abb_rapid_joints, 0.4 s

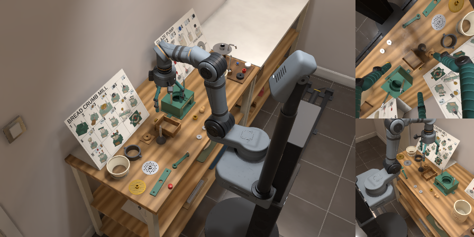R joints -9 14 5 101 -26 88 -31, 508 -1 229, 0 0 -100, 0 100 0, 128. Torso joints 714. Base. Camera -157 994 1423, 35 -58 -74, -86 -52 0
MoveAbsJ [-8.9,14.0,5.1,100.8,-25.9,88.2,-30.9], vmax, fine, tool0;
g_MoveTo 128.0;
Set_torso [713.8];
Set_base [0.0,0.0,0.0];

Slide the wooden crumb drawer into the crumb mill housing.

MoveAbsJ [-6.9,13.9,3.8,100.7,-26.5,90.0,-34.3], vmax, fine, tool0;
Set_base [0.0,-0.1,0.0];
